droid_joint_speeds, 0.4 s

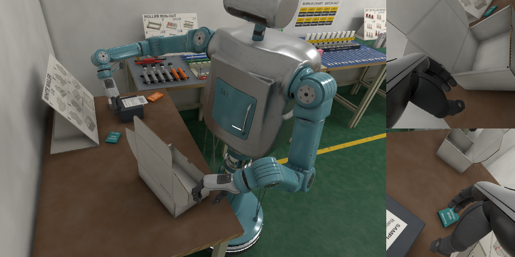R joints 29 69 -21 87 103 -82 -74, 416 -432 109, -3 -6 -100, 23 97 -6, 70, tips 15 4 124, 21 89 125, 4 89 125. L joints 9 14 6 128 49 -90 -31, 418 189 113, 14 -16 -98, -66 72 -21, 29, tips 15 -25 124, 21 -69 125, 4 -69 125. Torso joints 313. Base. Camera 789 501 766, -53 -58 -62, -77 64 7

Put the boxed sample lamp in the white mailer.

[-0.25, 0.29, 0.15, -0.43, 0.16, -0.05, -0.36, 0.27, 0.000, 0.000, 0.000, 0.000, 0.000, 0.000, 0.000, 0.000, 0.000, 0.00, 0.00, 0.00, 0.00, 0.00, 0.00, 0.00, 0.70, 0.000, 0.000, 0.000, 0.000, 0.000, 0.000, 0.000, 0.000, 0.000, 0.000, 0.000, 0.000, 0.000]
